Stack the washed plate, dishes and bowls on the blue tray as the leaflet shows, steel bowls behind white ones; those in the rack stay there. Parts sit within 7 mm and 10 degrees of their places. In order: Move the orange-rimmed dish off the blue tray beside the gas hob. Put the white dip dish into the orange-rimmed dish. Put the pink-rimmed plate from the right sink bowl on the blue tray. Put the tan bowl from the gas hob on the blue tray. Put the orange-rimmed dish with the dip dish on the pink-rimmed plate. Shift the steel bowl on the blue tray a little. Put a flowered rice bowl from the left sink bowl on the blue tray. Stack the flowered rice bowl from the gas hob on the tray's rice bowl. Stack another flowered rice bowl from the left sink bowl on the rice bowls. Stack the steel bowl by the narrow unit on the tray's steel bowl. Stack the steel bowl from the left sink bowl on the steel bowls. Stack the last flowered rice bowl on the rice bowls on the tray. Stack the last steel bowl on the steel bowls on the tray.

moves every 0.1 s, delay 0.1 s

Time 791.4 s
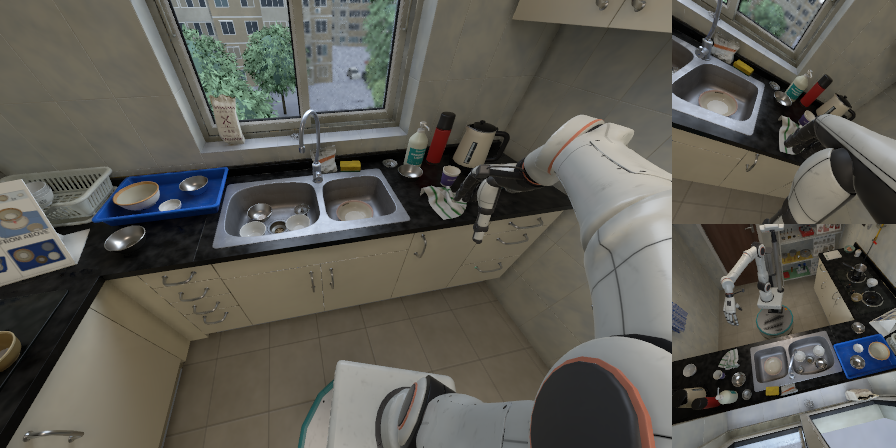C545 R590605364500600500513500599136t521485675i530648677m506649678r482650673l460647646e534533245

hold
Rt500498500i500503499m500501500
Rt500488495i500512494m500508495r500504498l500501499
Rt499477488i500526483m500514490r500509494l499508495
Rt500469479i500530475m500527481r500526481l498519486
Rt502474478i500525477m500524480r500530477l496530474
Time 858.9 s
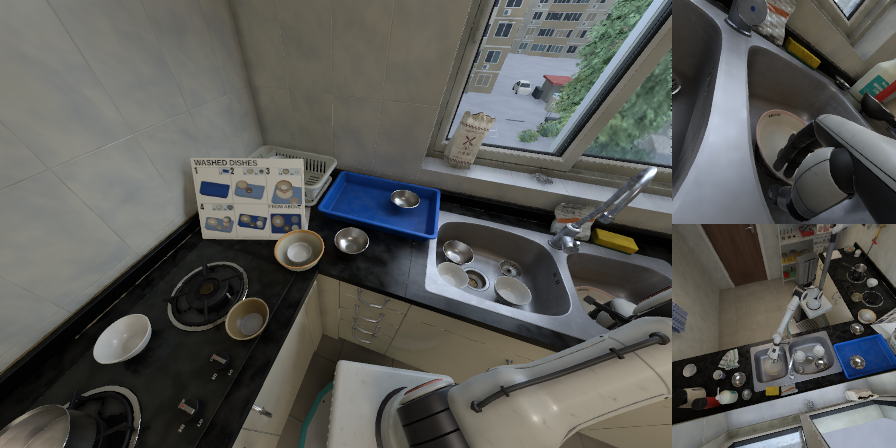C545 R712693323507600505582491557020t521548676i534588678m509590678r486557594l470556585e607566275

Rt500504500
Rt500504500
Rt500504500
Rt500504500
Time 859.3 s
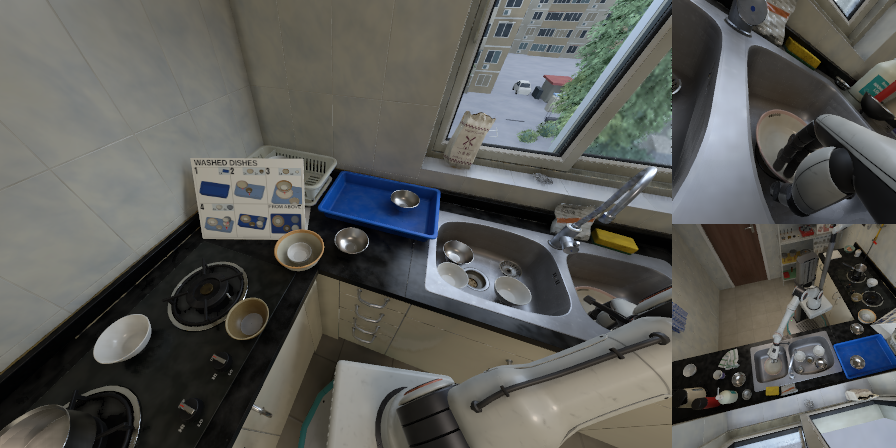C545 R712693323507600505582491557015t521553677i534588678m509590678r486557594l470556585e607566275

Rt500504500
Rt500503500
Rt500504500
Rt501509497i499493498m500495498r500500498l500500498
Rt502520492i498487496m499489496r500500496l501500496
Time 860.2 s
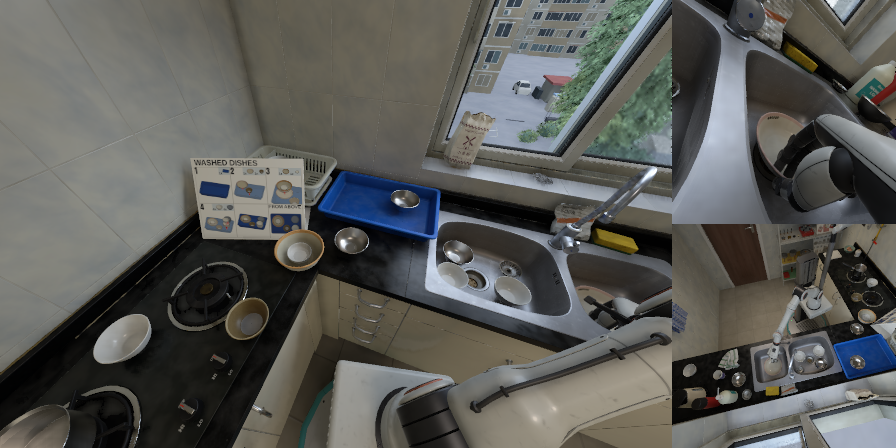C545 R713690323510599508581487557003t521561675i533585678m509587677r486557589l470556580e607565274

R499484501505500493500i498485495r500501496l500501497
R500482501505500493500t503523490r500501496l500501497
R501480501505500492500
R501478501506500491500t503521491i498485494r500501496l500501497
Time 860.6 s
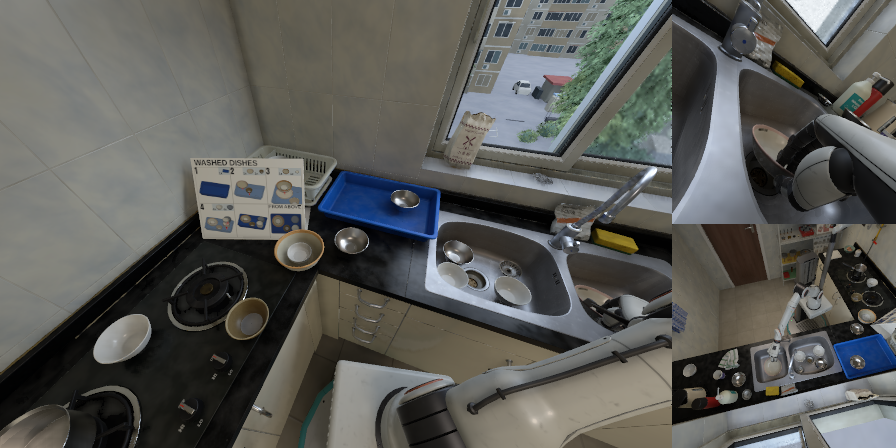C545 R714683324521597515579474555000t522564674i533585678m509585677r486558584l470558576e604561273

R501476501507500491500
R502473501506500491500t503519492i497484494m499487494r499501497l500501498
R502469501505500493500
R500466501504500495500t503518493m499485492r499502499l500501499
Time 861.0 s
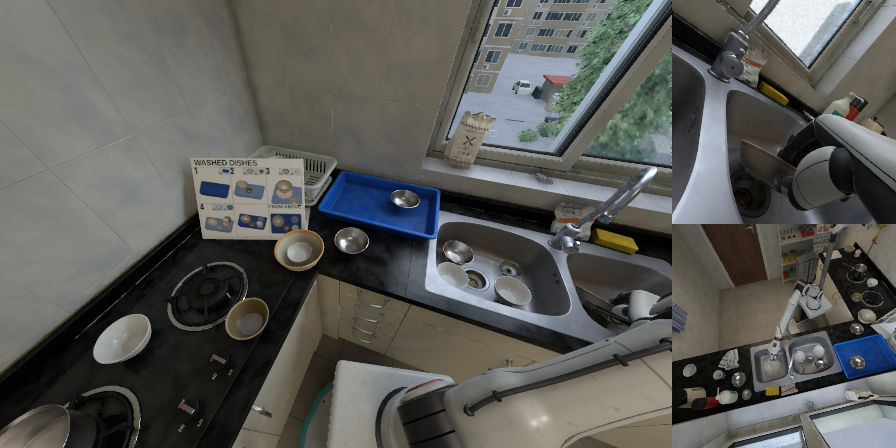C545 R715672325534591523575459552000t521566673i533585678m509587678r486558581l469559573e600557271

R500463500
R500461500
R500454500t503517493m500484492r500502499
R499448500501500499500
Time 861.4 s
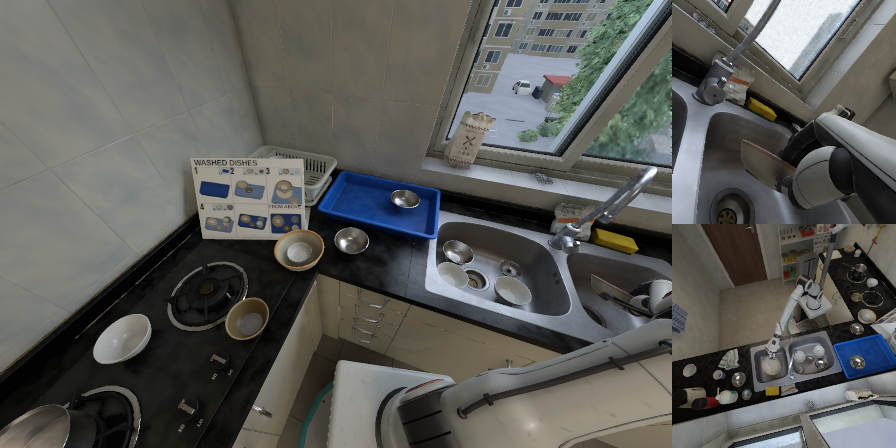C545 R716657325537590525574456551000t521566673i533585678m508587678r486560580l469560572e593551269

R499445500
R497444500
R490445500500498500500
R480449500500496499500
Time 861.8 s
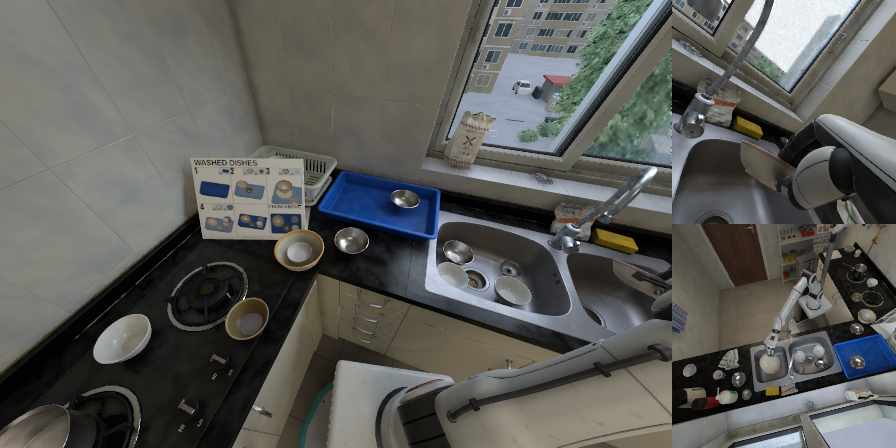C545 R715634326537589526573455551000t521566673i533585678m510587678r486561579l469560572e583544266

R468458501501495499500
R457469502501493500500
R450479502501492501500
R446487502501491501500t503516493m498484491
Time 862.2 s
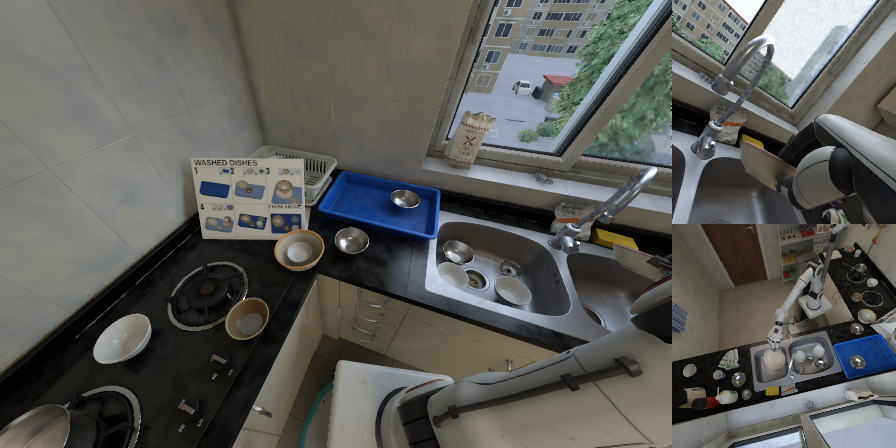C545 R700617326536589529568454557000t521566673i533585678m510587678r486561579l469560572e568537262

R445494504501490501500
R446498506500490501500
R446499510500490501500
R446500515500490501500
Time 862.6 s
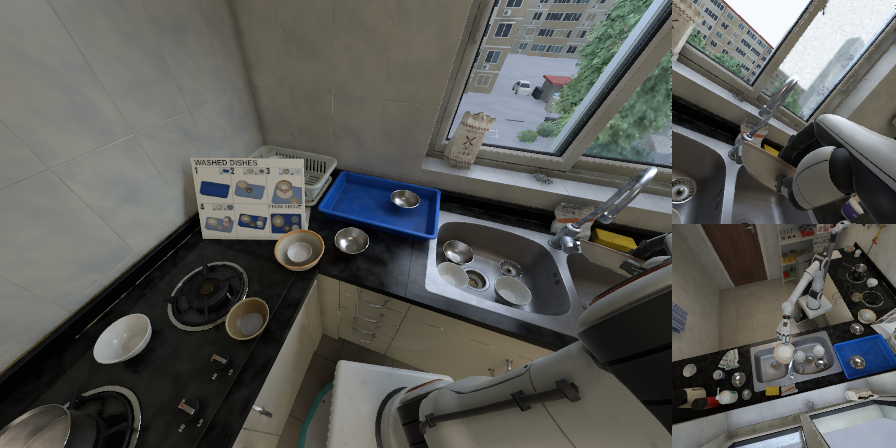C545 R676615328532589533560454566000t521566673i533585678m508586678r486561579l469560572e551533258

R448500519501489501500
R449500523501489502500
R450499525501489502500t503515494i498483494m499484491
R453499527501489501500
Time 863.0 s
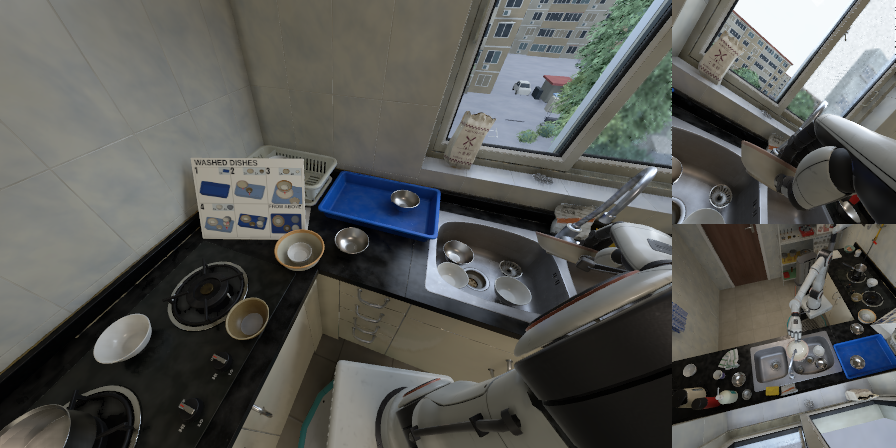C545 R654615337526589537550455574000t521565673i533585678m508586678r486561579l469560572e538532254

R453499529501489501500
R454499530501489501500
R454499531501489501500
R455500532501489501500
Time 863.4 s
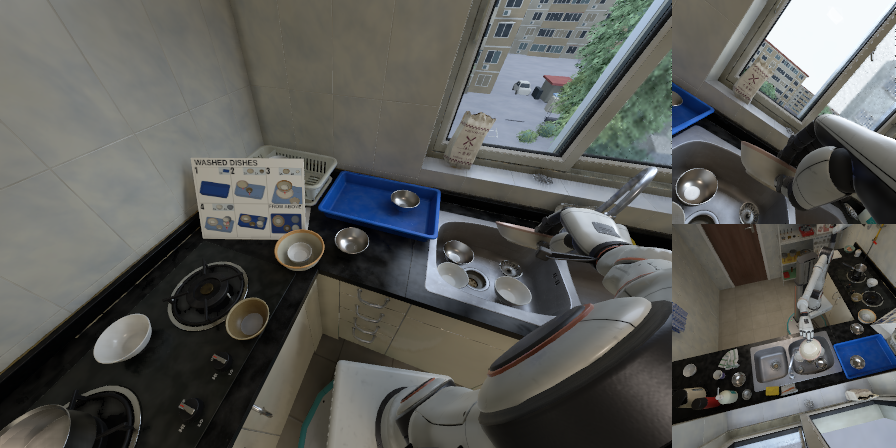C545 R634615349520590540538455581000t521565673i533585678m508586677r486561579l469560572e531533250

R456499533501489501500
R456499535501489501500
R458499534502489501500
R458499536502489501500
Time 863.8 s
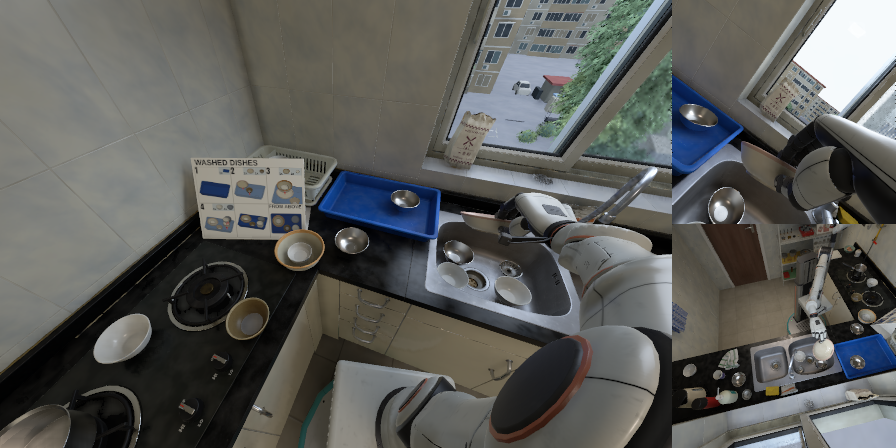C545 R615615364513590541526457586000t521565673i533585678m508586677r486561579l469560572e530533246

R459499536502490501500
R458498536502490501500
R459498536502489501500t503514495m500483491
R459499536502489500500
